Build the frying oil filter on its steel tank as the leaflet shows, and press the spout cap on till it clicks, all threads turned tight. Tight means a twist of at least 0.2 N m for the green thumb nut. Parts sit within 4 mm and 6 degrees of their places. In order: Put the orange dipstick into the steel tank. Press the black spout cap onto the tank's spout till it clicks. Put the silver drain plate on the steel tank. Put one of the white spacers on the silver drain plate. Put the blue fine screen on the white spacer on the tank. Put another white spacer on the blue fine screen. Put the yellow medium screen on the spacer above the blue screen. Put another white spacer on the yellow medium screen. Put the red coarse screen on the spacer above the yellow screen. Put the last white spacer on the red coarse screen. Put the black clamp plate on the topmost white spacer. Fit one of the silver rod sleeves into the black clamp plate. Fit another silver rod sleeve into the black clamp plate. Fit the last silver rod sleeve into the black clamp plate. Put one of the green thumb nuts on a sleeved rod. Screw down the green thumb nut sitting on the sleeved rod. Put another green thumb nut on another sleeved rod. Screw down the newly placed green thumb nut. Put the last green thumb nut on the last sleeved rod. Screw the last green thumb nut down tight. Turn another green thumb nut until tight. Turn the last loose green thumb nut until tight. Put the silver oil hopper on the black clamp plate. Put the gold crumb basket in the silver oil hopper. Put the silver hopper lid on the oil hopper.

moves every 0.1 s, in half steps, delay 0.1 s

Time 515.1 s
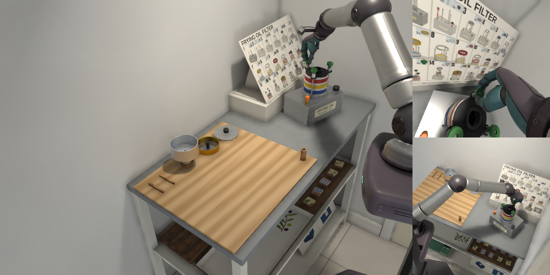C536 R599664611500600499481501598016t513532624i523562625m508566625r491540560l479540555e611581502

R504496498500546500500t507529488i498487495m498484493r500501497l500501498
R504496498500548500500t508526489i497488496r500501498l500501498
R504496498500538500500t509524490i497489496
Rt511523492i497490497m499485494r500501499l500501499
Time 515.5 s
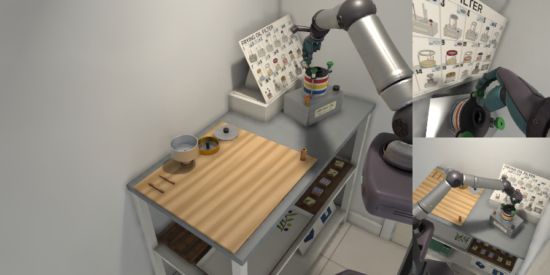C536 R599664611499600499510501600016t509532623i524561625m507566625r490541557l478541552e598582500

R506496496500510498500l500501499
R506496496t513524491r500501499
Rt513524491r499502499
hold
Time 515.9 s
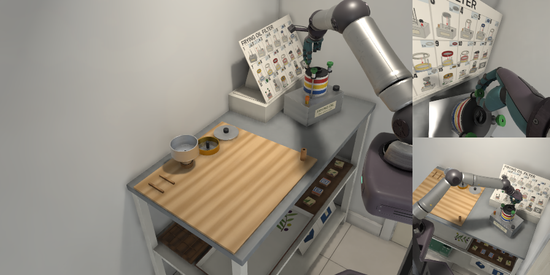C536 R599664611499600499513501599016t510532623i525561625m507566625r490542556l478542551e596583499

R506496496500506500500
R506496496500528500500t513525491i497489496
R506496496500548500500
R504496496500542498500
